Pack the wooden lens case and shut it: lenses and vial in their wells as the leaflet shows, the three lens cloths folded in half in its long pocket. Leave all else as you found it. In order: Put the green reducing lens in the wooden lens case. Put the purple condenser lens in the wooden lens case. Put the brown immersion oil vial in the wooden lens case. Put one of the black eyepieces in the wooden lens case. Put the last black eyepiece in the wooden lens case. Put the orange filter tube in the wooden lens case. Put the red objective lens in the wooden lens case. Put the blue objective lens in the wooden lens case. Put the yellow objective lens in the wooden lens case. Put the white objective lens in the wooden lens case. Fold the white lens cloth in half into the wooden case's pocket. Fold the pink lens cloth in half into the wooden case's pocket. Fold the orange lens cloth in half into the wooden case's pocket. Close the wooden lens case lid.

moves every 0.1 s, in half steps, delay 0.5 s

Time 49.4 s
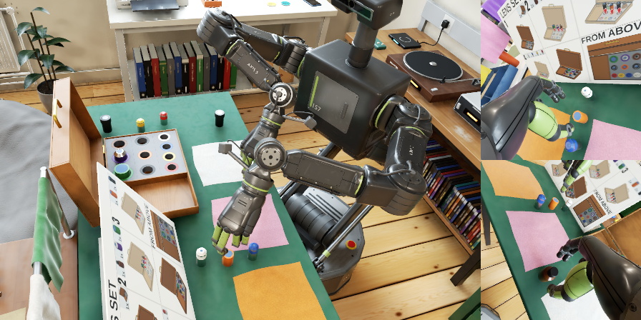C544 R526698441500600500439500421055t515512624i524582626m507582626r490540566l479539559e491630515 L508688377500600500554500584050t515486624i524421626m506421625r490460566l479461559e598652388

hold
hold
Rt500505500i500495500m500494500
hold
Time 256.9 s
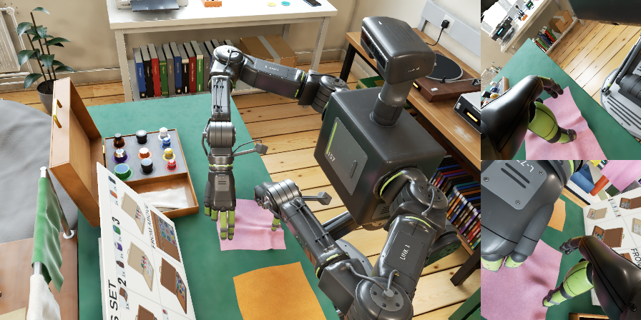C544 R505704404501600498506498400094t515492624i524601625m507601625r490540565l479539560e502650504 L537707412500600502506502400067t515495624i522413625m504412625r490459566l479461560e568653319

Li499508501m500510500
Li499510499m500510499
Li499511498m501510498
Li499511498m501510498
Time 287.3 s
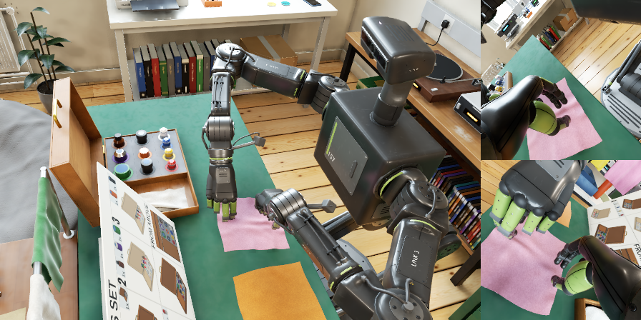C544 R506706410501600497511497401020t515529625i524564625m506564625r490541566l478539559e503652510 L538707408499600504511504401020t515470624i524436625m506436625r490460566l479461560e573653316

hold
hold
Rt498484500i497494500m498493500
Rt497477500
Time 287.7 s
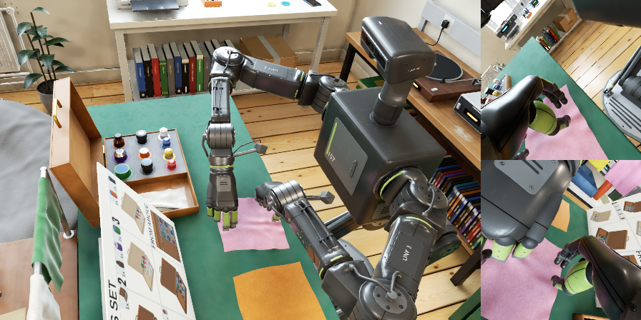C544 R507706404501600497511497401020t515529625i524564625m506564625r490541566l478539559e502652505 L538707413499600504511504401020t515470624i524436625m506436625r490460566l479461560e569653319

Ri498494500
hold
hold
hold
hold
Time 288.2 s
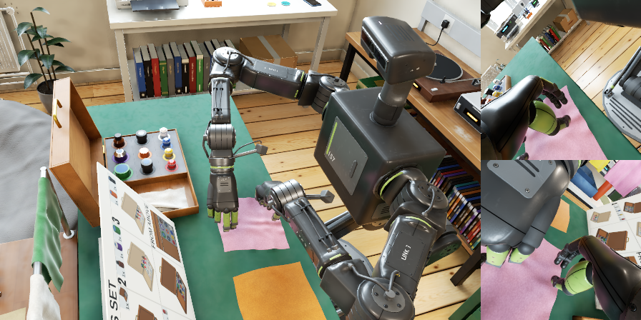C544 R507706404501600497511497401025t514522625i522561625m505561625r490541566l478539559e502652505 L538707413499600504511504401020t515470624i524436625m506436625r490460566l479461560e569653319

hold
hold
R503506501
R502514504
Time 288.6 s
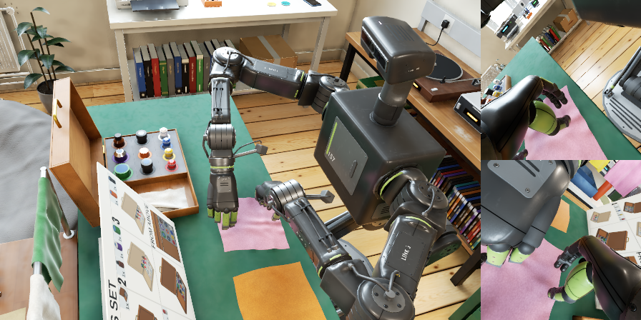C544 R507706404501600497511497401036t512506625i521557625m504557625r490541566l478539559e502652505 L538707413499600504511504401020t515470624i524436625m506436625r490460566l479461560e569653319

R502516504
R501514502
R502512499
R502508499
R503506501
hold
R501506502
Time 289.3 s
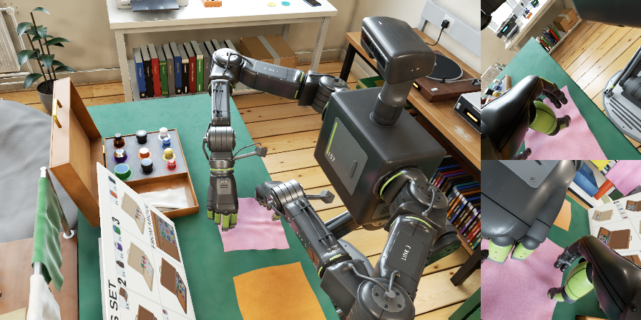C544 R507709405501600497511497401036t512506625i521557625m504557625r490541566l478539559e501654505 L538707413499600504511504401020t515470624i524436625m506436625r490460566l479461560e569653319

R501506502
hold
R502506504499500498500
hold
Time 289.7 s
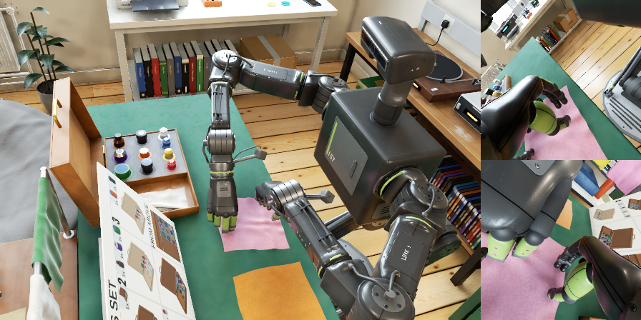C544 R507711404500600497511497401036t511506624i521557625m504557625r490541566l478539559e501654504 L538707413499600504511504401020t515470624i524436625m506436625r490460566l479461560e569653319

hold
Rt502511500
Rt504523500
Rt504524499
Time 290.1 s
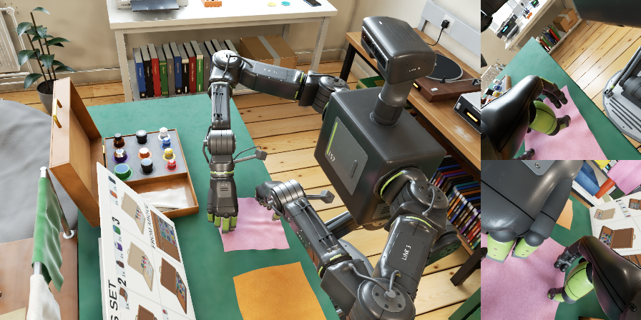C544 R507711404500600497511497401037t511506624i521557625m504557625r490541566l478539559e501654504 L538707413499600504511504401020t515470624i524436625m506436625r490460566l479461560e568653319

Rt505527498
Rt505530495
Rt506530493
Rt505527492
Rt501503500
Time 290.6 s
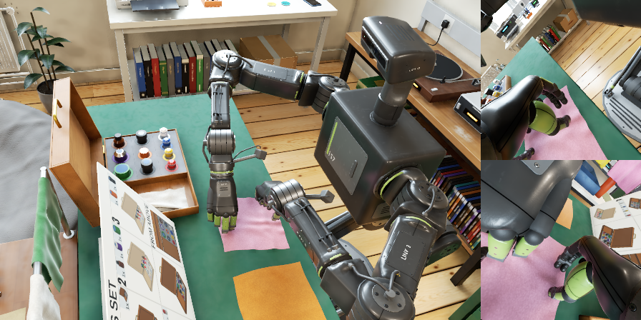C544 R507711405501600498511498401030t512513625i521557625m504557625r490541566l478539559e501654504 L538707413499600504511504401020t515470624i524436625m506436625r490460566l479461560e568653319

Rt498488504
Rt497485504
Rt498487503
hold
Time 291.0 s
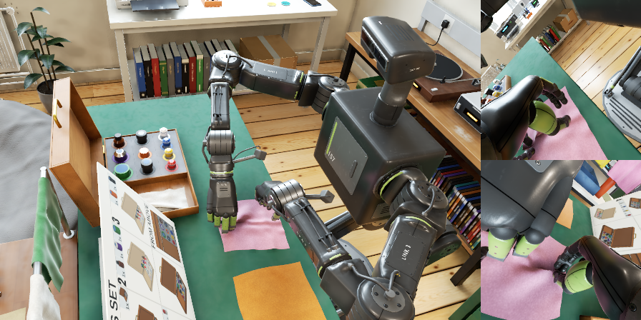C544 R507711405501600497511497401000t518545619i521556625m504556624r490541566l478539559e501655504 L538707413499600504511504401020t515470624i524436625m506436625r490460566l479461560e569653319

hold
L501498502
R501496502 L503496496e504492500
R501486502 L503496485
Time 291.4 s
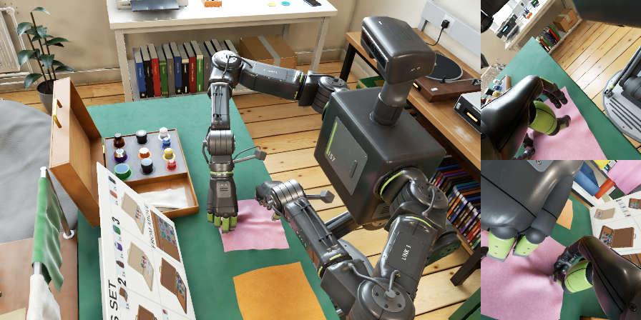C544 R507711404501600496511496401005t517536623i521556625m504556624r490541566l478539559e501655505 L538707413499600504511504401020t515470624i524436625m506436625r490460566l479461560e569653319

R501474502e503480501 L503494473
R501464502 L506496465
R503468501 L505496468
R503482501 L504498482
hold
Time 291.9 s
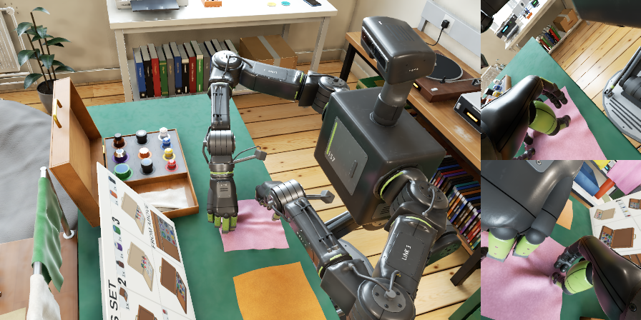C544 R507711404501600497511497401010t516532624i521557625m504557625r490541566l478539559e501654505 L538707412499600504511504401020t515470624i524436625m506436625r490460566l479461560e570652318

hold
hold
R498498508500498500500t500505500i503496500m502496500 L500498496t500496500i500504500m500505500
R496498518500496500500 L498496485
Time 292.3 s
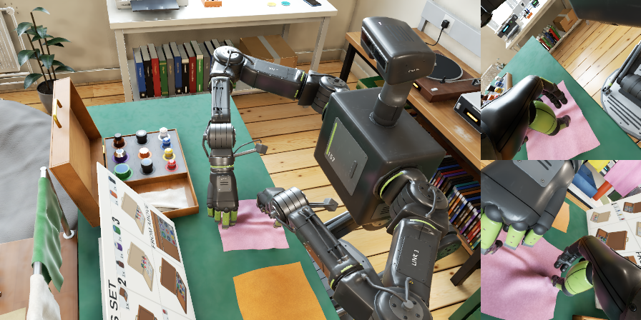C544 R507705404501600496511496401013t515529624i521557625m504557625r490541566l478539559e502651505 L539706405499600504511504401020t515470624i524436625m506436625r490460566l479461560e576653314

R493500529498492501500t500505500i502495500m502496500 L494496473500498500500t500496500i500504500m500506500
R492500539498488501500t499505500i500496500m500496500 L489498467500496500500t500496500i500504500m500506500
R488500545498488501500m500497500 L479498470500496500500t500496500i500504500m500506500
R487500546498488501500t500504500 L469498474500496500500t500496500i500505500m500506500
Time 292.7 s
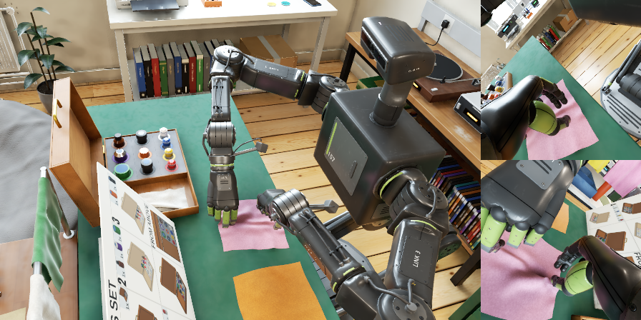C544 R507705405501600497511496401013t515529624i521557625m504557625r490541566l478539559e502651505 L539707405499600504511504401020t515470624i524436625m506436625r490460566l479461560e576654314

R490500540500490500500t500504500 L462498480500496500500t500496500i500505500m500505499
R492500534500492500500t500504500 L460500486500496500500t500496500i500505500e490496503
R495498523500494500500t500505500 L459500488501496502500t500496500i500505500m500502500
R497498515500494500500t501507498i499496499m500497499 L457498489501496502500t500496500
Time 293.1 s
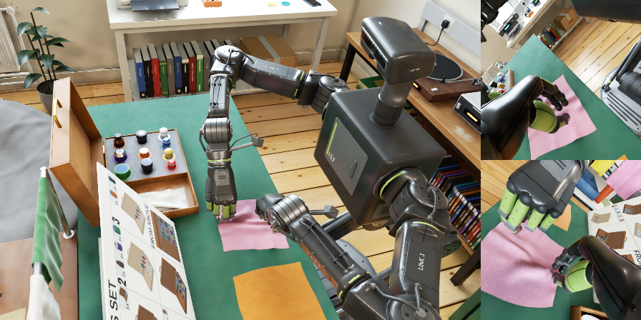C544 R505705411501600496518496402001t515536624i524551626m506552625r490541566l478539559e503654513 L537706399499600504512504401008t515465624i524441625m506444626r490460566l479461560e580655312

R498498508t502518492i498491496m499491495r500500497l501500498 L459498488500496500500t500493498i499504499m499504499r500500499
Rt501509497i499495498m499495498 L457500489500496500500t502482492i497509496m499509495r500500497l500500498
R503498501t500502499i500499499m500499499r500500497l501500497 L457500489500496500500t502480491i497510495m499510494l501500497
Rr500500497l500500498 L460498490500496500500t501489496i499505498m500505497r500500497l501499497
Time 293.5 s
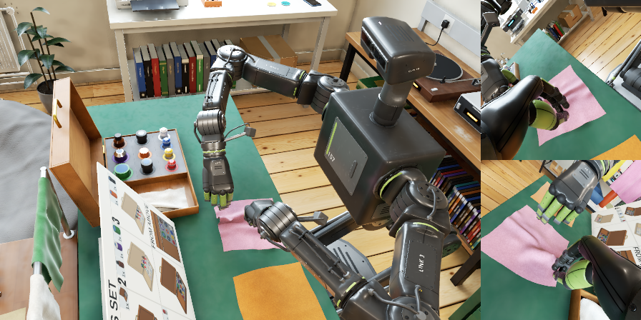C544 R503705419501600495525495403000t515540625i523551626m506551625r490541566l478539559e505657519 L528706395499600505515505401000t515460624i524447625m506449625r490460566l479461560e579655313

Rt500503499l500500498 L466498492t500498500i500501500m500501500r500500497l501499497
Rr500501498l500501498 L473500492501498502500t500499500m499500500r500500497
L481498495t500498499r500500497l500500498
R503500501 L488498495498498501500r500499498l500500499
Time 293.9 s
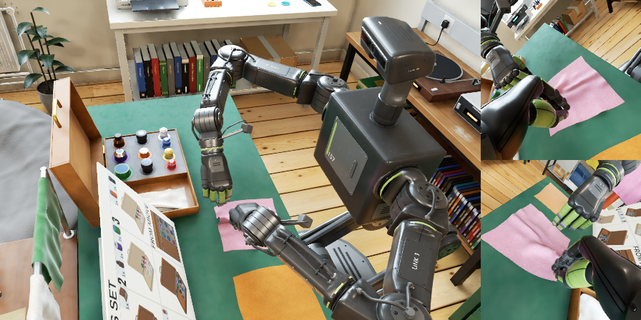C544 R502705421501600495526495404000t515542624i524550625m506549625r490540563l479540557e505657519 L519707392499600505518505402000t515457623i523450625m506451625r490460564l478461558e574657315

R503510501 L495508498r500499499e498494501
R501520502 L500516500r500499500
R501522502 L501518502
R500518500e499504498 L501516502r500500501l500500501
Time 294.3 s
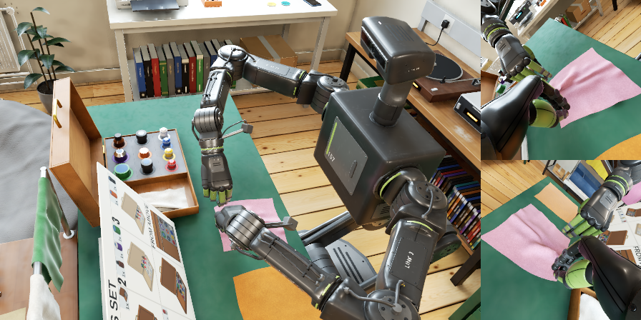C544 R502705421501600495526495404000t515542624i524550625m506550625r490541561l479540555e505657519 L512707390499600506520506402000t515458624i524449626m506450625r490460561l479460555e572658316

R502512499 L501512502
R503508501 L503510501t500497499i499502499m500502499
R503508501 L503508501
R501504502t501508497i498494498m499494498l500499501 L502504499m500503499
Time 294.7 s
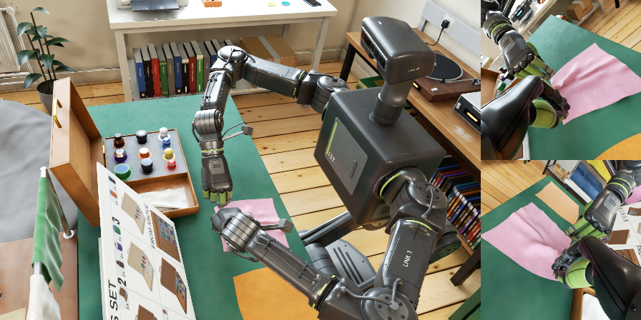C544 R502708421501600495527495404000t515542624i524550625m506550625r490541560l479541554e505659519 L510709390499600505521505402000t515458624i524449626m506450625r490459560l479460554e571658317

Rt502519492i496488496m499489495 Lt501486495i498507497m500508496
Rt504529485i495483493m498484492r500501499l500500499 Lt503475489i497513495m499513493r500499499l501500499
Rt504529485m498486492r500501497l501501498 Lt504470485i496515493m498515491r500499498l500499498
Ri496484492 Lr500499497
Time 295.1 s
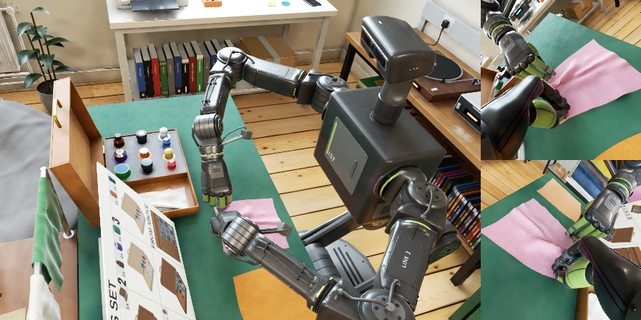C544 R502711421501600495527495404000t515542624i524550625m506550625r490541560l479541554e505659519 L510712390498600505521505402000t515458624i524449625m506450625r490459561l478460555e571659317

Ri496484492r500501497l500501498 Ll500499498
Lr500499498l500499498
Rm499488492l500501498 Lr500499498
Ri495485493
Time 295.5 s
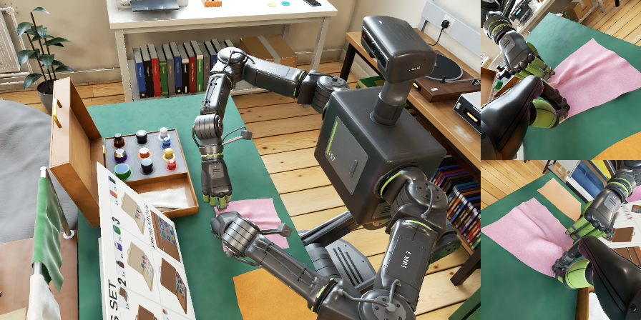C544 R502711421501600495526495404000t515543624i522549625m507547624r490542560l478540554e505659519 L510712390498600505521505402000t516455623i525451625m506453624r490459560l479460555e571659317

hold
hold
hold
hold
hold
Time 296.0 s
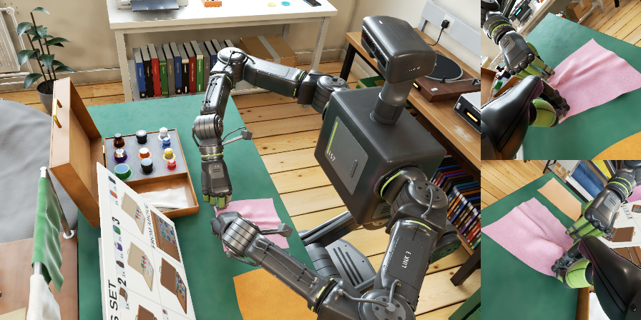C544 R502711421501600495526495404000t515544623i524548625m506546624r490543556l478542551e505659519 L511712390499600505521505402000t515454623i523451625m506453624r490457557l478458551e571659317

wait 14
R502504504
R505504509
R506502515 L502502499
R509502520 L503504496
R508502523 L503504496
R508502523 L504504495
R507502521
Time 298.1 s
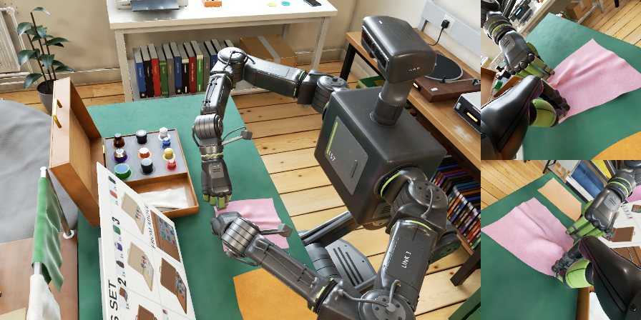C544 R502711421501600495526495404000t515545623i523548625m506546624r490543556l478542551e506660520 L511712390499600505521505402000t515454623i523450625m506453624r490457556l478458551e571659317

R506502519 L504504495500500500500
R508502514 L509504495
R510502506 L511504496
R514502501 L519504497
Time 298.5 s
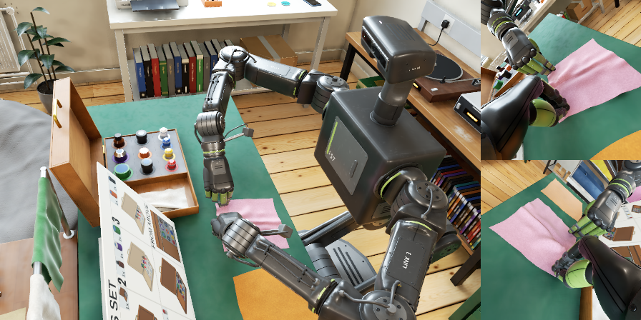C544 R504711425501600495526495404000t515545623i523548625m506546624r490543556l478542551e507660524 L511712389498600505521505402000t515453623i523449625m506453624r490457556l478458551e571659316

R519502501 L524504498
R522502502 L527504499
R522502502 L528504501
R523502501 L528504501
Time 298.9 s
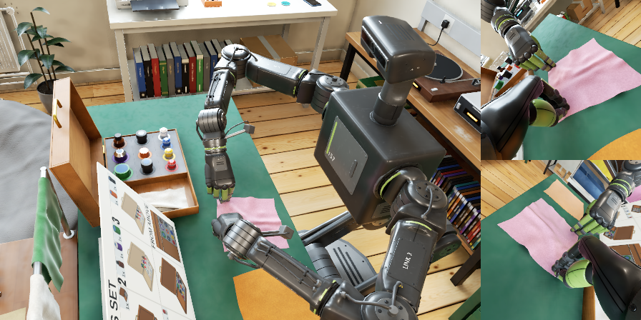C544 R505711428501600495526495404000t515545623i523548625m506546624r490543556l478542551e508660526 L511712389498600506521506402000t515453623i523449625m506453624r490457556l478458551e573659316

R522502502e502492504 L530504500
R522502502 L530504500
R523502501 L530504500e515494494
R522502499 L530504500
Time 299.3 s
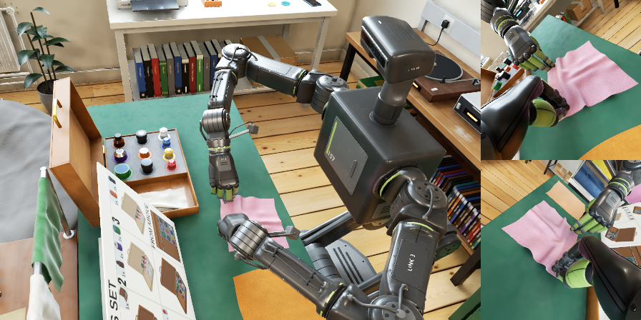C544 R508712428501600495526495404000t515545623i523548625m506546624r490543556l478542551e509660527 L516712389498600506521506402000t515453623i523449625m506453624r490457556l478458551e576659314

R521502500 L530504500
R522502502 L528504501
R522502502 L528504501
R522502502 L530504500
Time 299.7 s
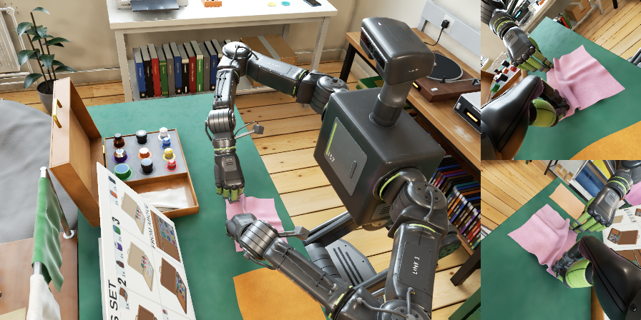C544 R512712428501600495526495404000t515545623i523548625m506546624r490543556l478542551e509659527 L521712389498600506521506402000t515453623i523449625m506453624r490457556l478458551e579659312

R522502502 L530504500
R519502501 L525504500
R516502500 L521504500
R514502501 L518504499
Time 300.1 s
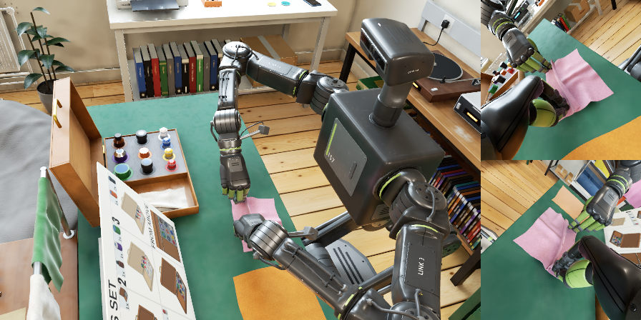C544 R515712428501600495526495404000t515545623i523548625m506546624r490543556l478542551e509658527 L525712389498600506521506402000t515453623i523449625m506453624r490457556l478458551e582659311

L513504499
R507504501
hold
hold
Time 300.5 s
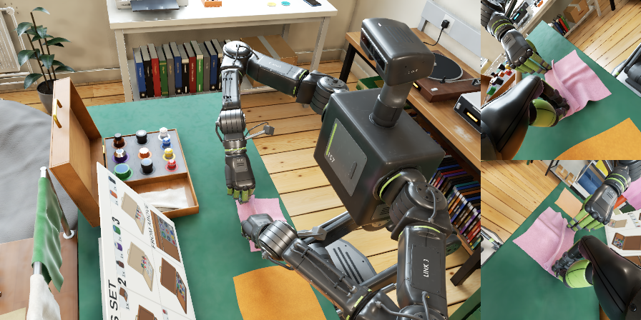C544 R518712428501600495526495404000t515545623i523548625m506546624r490543556l478542551e509658527 L530712389498600506521506402000t515453623i523449625m506453624r490457556l478458551e585659310

hold
hold
hold
hold
hold
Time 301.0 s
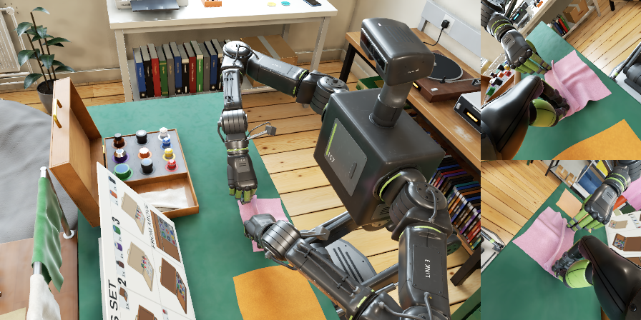C544 R519712428501600495526495404000t515545623i523548625m506546624r490543556l478542551e509658527 L531712389498600506521506402000t515453623i523449625m506453624r490457556l478458551e586659310

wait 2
R500502500 L501504497
R492502498 L495504496
R481502495 L483504494
R471502493 L469504490
R465502490e493502488 L463504486
R463502491e493500488 L461504487
R463504491e494498489 L461504487
R466502492e494506489 L462504489
R468502492e495504491 L466504489
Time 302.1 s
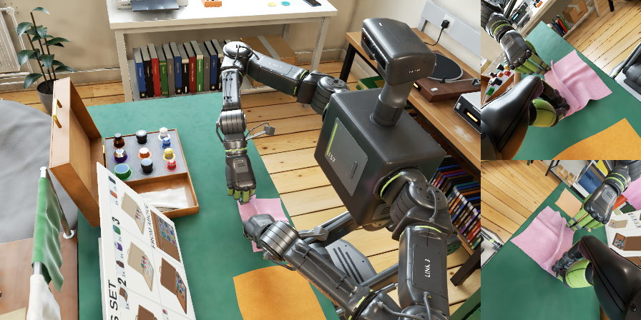C544 R517712427501600495526495404000t515545623i523548625m506546624r490543556l478542551e509659526 L529712389499600506521506402000t515453623i523449625m506453624r490457556l478458551e584659311

R473504492 L469504490
R479502495 L480504493
R485502497 L485504494
L491504496
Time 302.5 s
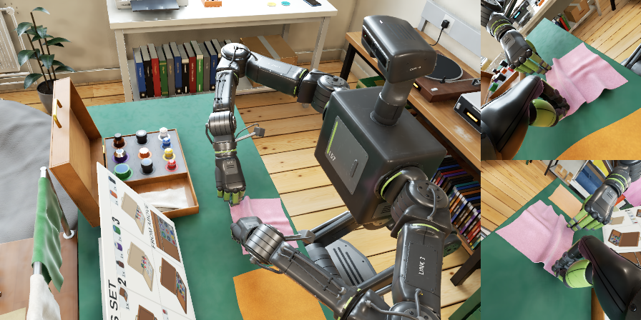C544 R510712425501600495527495404000t515545623i523548625m506546624r490543556l478542551e507659523 L521712386499600506520506402000t515453623i523449625m506453624r490457556l478458551e580659312

hold
hold
hold
hold
